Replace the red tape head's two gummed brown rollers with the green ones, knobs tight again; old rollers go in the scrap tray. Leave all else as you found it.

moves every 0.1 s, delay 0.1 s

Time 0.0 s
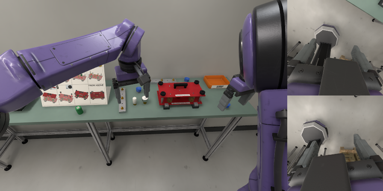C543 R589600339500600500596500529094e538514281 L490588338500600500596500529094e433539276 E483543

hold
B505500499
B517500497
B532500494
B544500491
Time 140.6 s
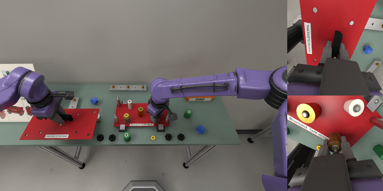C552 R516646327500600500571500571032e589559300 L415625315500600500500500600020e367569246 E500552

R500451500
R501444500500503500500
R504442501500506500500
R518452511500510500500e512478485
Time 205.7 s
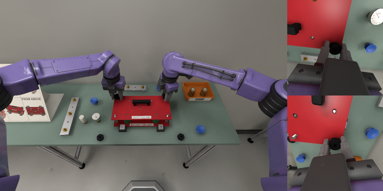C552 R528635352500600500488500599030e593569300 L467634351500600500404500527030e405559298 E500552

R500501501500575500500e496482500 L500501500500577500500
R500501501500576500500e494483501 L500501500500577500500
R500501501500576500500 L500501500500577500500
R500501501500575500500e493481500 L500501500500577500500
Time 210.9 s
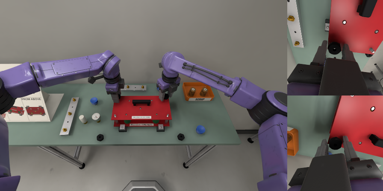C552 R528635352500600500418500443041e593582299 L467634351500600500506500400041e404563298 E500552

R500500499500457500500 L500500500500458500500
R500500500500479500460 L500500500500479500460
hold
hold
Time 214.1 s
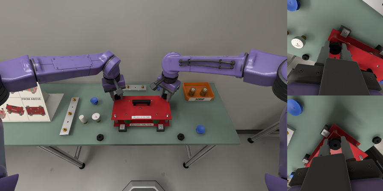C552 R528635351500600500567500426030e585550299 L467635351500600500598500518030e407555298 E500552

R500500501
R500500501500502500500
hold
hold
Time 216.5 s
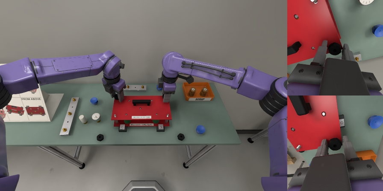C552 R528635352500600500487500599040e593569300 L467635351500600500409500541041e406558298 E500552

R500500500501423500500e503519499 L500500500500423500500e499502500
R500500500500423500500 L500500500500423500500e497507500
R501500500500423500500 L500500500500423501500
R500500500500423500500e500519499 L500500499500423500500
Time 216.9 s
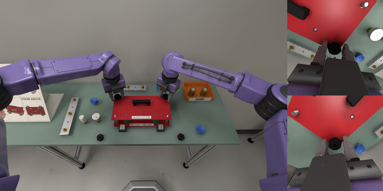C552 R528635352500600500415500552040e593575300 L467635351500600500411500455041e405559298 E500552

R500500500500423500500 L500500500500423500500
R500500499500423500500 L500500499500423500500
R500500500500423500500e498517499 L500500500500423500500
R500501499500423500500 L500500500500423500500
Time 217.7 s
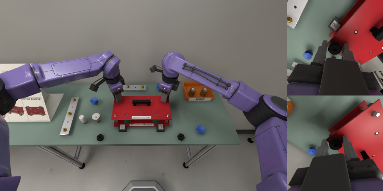C552 R528635351500600500457499410035e593586299 L467635351500600500554500416041e403564298 E500552

hold
R501500500501499500500
R501500500501501500500 L500500500500502500500
R501500500500520500500 L500500500500520500500
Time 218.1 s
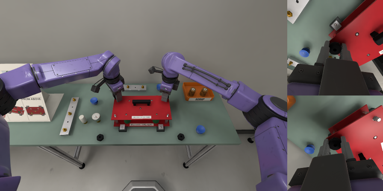C552 R528635351500600500463500407031e593586299 L467635351500600500559500419030e403564298 E500552

R501500500500544500500e503491500 L500500500500544500500
R501500500500564500500 L500500500500564500500
R501500500500574499500e502485501 L500500499500573500500
R500500500500577499500 L500500499500576500500
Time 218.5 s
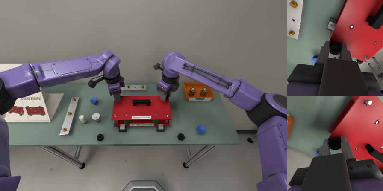C552 R528635351499600500423500436031e593584299 L467635351500600500513500401030e404563298 E500552

R500500500500577499500e499485502 L500500499500577500500
R500500500500577500500 L500500499500577500500
R500500500500577500500e500484501 L500500499500577500500
R500500500500577500500 L500500499500577500500
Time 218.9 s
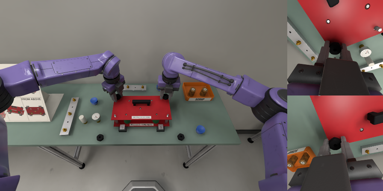C552 R528635351500600500405500531031e594577299 L467635351500600500424500435030e405560298 E500552

R500500500499577500500e498484501 L500500499500577500500e502496500
R499500500499577500500 L500500499500577500500
R499500500499577500500e497485501 L500500499500577500500
R499500500499577500500 L500500499500577500500
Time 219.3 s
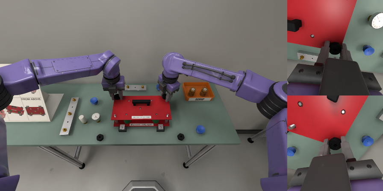C552 R528635351500600500454500589031e593572300 L467635351500600500400500507030e405559298 E500552

R499500500499577500500e495482501 L500500499500577500500
R499500500499577500500e496483500 L500500499500578500500
R499500501499577500500 L499500499500578500500
R499500501500578500500e494482500 L499500499500577500500
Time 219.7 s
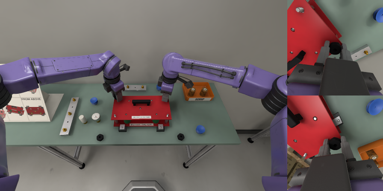C552 R528635351500600500540500592031e592566300 L467635351500600500444500583030e406557298 E500552

R499500501500578500500 L499500499500577500500
R499500501500577500500e494482499 L499500499500577500500
R499500501500577500500 L499500499500577500500
R499500501500577500500e491481499 L499500500500577500500
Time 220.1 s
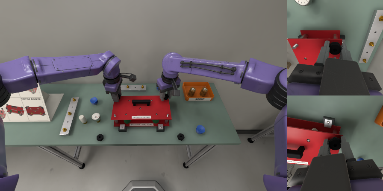C552 R528635351500600500599500515031e590558300 L467635351500600500539500592030e406556298 E500552

R499500501500577501500 L499500500500577500500
R499500502500577500500e489480498 L499500500500577500500
R500500502500576500500 L499500500500576500500
R500500501500557500500 L499500500500557500500
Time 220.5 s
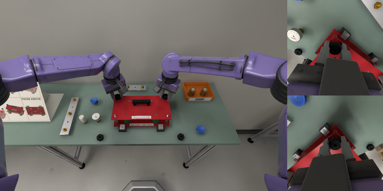C552 R528635351500600500574500432031e586551299 L467635351500600500596500527030e407555298 E500552

R500500501500533500500 L499500500500533500500
Re500498499
hold
hold
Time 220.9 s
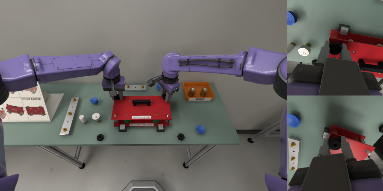C552 R528635351500600500551500414031e584548299 L467635351500600500600500499030e407554298 E500552

hold
R500500501500499500510 L499500500500500500511
hold
L500500500
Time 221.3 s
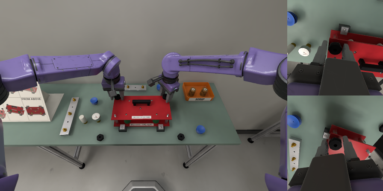C552 R528635351500600500551500414041e585549299 L467635351500600500600500498041e407554298 E500552

hold
R500499500500491500500 L501500500500490500500
R500499500500468500500e506509501 L500500500500467500500
R500500500500445500500 L500500500500445500500
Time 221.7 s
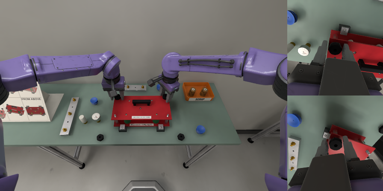C552 R528635352500600500556500417041e585549299 L467635351500600500600500504041e407554298 E500552

R500500500500430500500e512521502 L500500500500431500500
R500500500500425500500 L500500500500425500500
R500500500500424500500e512523501 L500500500500423500500
R501500500500424500500 L500499499500423500500
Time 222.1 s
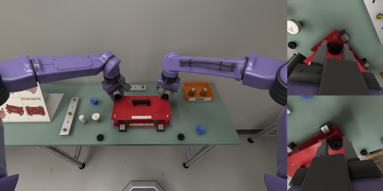C552 R528635352500600500598500481041e588555299 L467635351500600500568500573041e407555298 E500552

R500500500500423500500e509522501 L500499499500423500500
R500500500500423500500 L500500500500423500500
R500501500500423500500e506521501 L500500500500423500500
R501501500500423500500 L500500500500423500500
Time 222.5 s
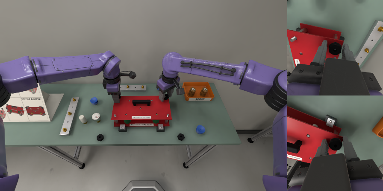C552 R528635352500600500577500564041e591562300 L467635351500600500486500599041e406556298 E500552

R500500500500423500500e505520500 L500500500500423500500
R500500500500423500500 L500500500500423500500
R500500499500423500500e503518500 L500500500500423501500
R500500500500423500500 L500500500500423501500
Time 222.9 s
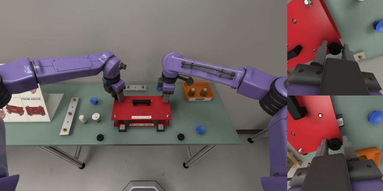C552 R528635352500600500498500600041e593568300 L467635351500600500414500551041e406557298 E500552

R500500500500423500500e503519500 L500500500500423501500
R500500500500423500500 L500500499500423500500
R500500500500424500500e502520499 L500500499500423500500e498503500
R500500500500424501500 L500500499500423500500e496508500
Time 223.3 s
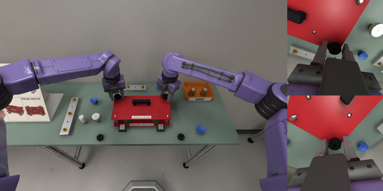C552 R528635351500600500421501561041e593574300 L467635351500600500406500465041e405558298 E500552

R500500500500423501500 L500500500500423501500
R501500500500423500500e501516498 L500500500500423500500
R500500500501423500500 L500500500500423500500
R500500499501423500500e498518499 L500499500500423500500
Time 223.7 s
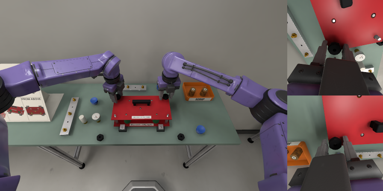C552 R528635352500600500403500477041e593580299 L467635351500600500468500405041e404561298 E500552

R500500499500423500500 L500500500500423500500
R500500500500432500500e498517498 L500500500500432500500
R500500500500455500500 L500500500500455501500
R500501500500478500460 L500500500500478500460
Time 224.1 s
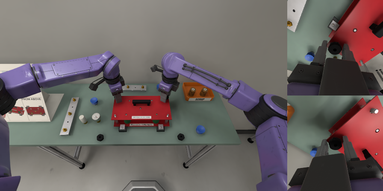C552 R528635352500600500452500412041e593585299 L467635351500600500550500413041e404563298 E500552

R500500500
hold
hold
R501500500500510500500 L500500500500509500500
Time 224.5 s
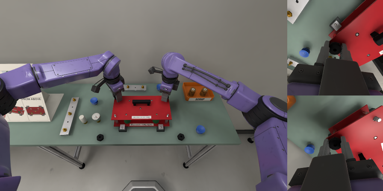C552 R528635351500600500463500407030e593587299 L467635351500600500559500419031e404564298 E500552

R501500500500532500500 L500500500500532500500
R501500500500555500500e502489501 L500500500500555500500
R501501500500570500500 L500500499500570500500
R501501500500576500500e502486501 L500500499500575500500
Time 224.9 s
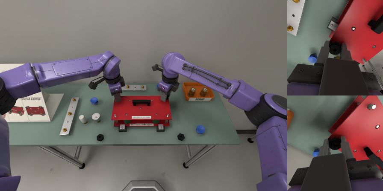C552 R528635351500600500430500428030e593584299 L467635351500600500524500403031e404563298 E500552

R500501500500577500500 L500500499500576500500
R500501500500577500500e501484501 L500500499500577500500
R500501500500577500500 L500500499500577500500
R500501500500577500500e500484501 L500500499500577500500
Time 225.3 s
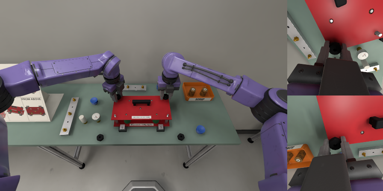C552 R528635352500600500402500520030e594577300 L467635351500600500432500427031e405560298 E500552

R500501500500577500500e500485501 L500500499500577500500
R499501500500577500500 L500500499500577500500
R499501500500577500500e497483501 L500500499500577500500
R499501500500577500500e497485501 L500500499500578500500
